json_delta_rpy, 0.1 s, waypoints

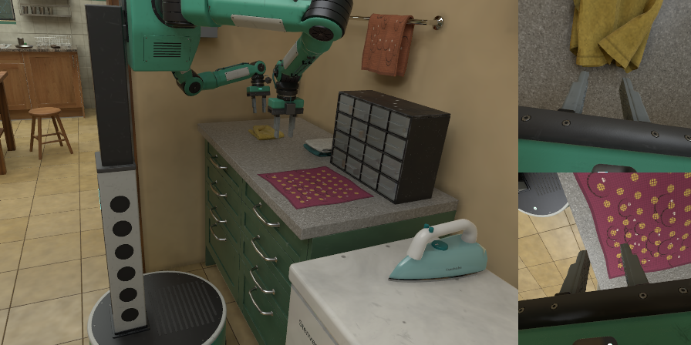R 414 -233 1100, -1 0 -100, 100 -7 0, 40. L 609 428 1014, 1 -25 -97, -100 -3 0, 40. Base. Camera -186 -1394 1485, 38 85 -38, 92 -39 5

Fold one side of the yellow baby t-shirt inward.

{"right": {"position": {"x": -0.1, "y": -0.5, "z": -0.2}, "rotation": {"roll": 0.1, "pitch": 0.0, "yaw": 0.0}}, "left": {"position": {"x": 0.9, "y": -5.4, "z": -3.8}, "rotation": {"roll": 1.3, "pitch": 1.2, "yaw": 10.0}, "grip": 0.39}, "base": {"forward": 0.0, "left": 0.4, "turn_left": 0.0}}
